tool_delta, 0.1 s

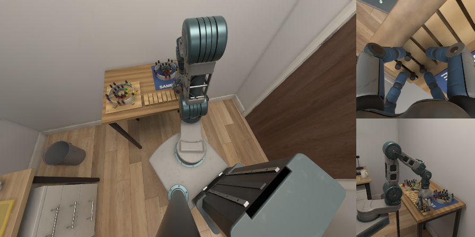R 37 619 533, 4 100 1, -23 0 97, 58, tips 0 -38 157, 39 0 157, 0 39 158, -39 0 158. Base. Camera 652, 0 89 46, 100 0 0

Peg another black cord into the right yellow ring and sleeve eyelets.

R500499505500500500501t500500500i500500500m500501500r500500500
